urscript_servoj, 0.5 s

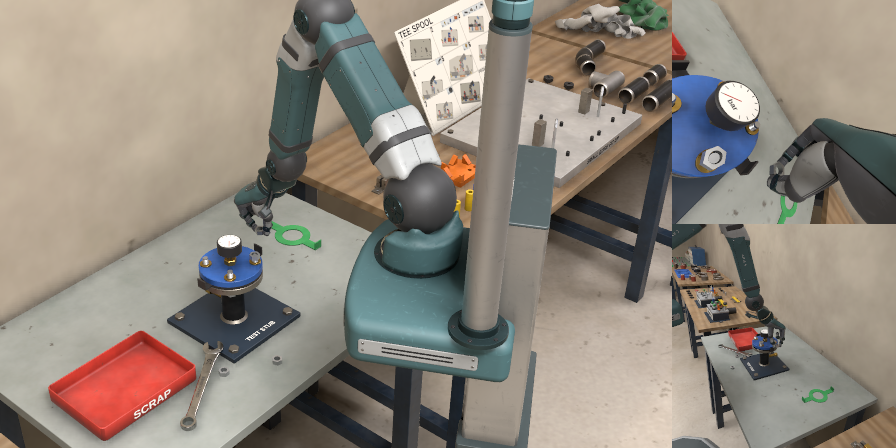R joints 41 43 122 -22 -24, 433 -324 175, -14 -20 -97, 93 -37 -5, 6, tips 16 32 124, 15 61 125, 7 45 62. Torso joints 816. Base. Camera -112 1333 1333, 19 -81 -55, -97 -23 0
servoj([0.7145, 0.7585, 2.1287, -0.3770, -0.4182])
rq_move(240)
set_thumb([0.016, 0.032, 0.124])
set_index([0.015, 0.061, 0.125])
set_middle([0.007, 0.045, 0.062])
set_torso([0.816])
set_base([0.000, 0.000, 0.0000])

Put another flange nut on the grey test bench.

servoj([0.8122, 1.1389, 1.9629, -0.6408, -0.3728])
rq_move(255)
set_thumb([0.016, 0.046, 0.120])
set_index([0.018, 0.048, 0.121])
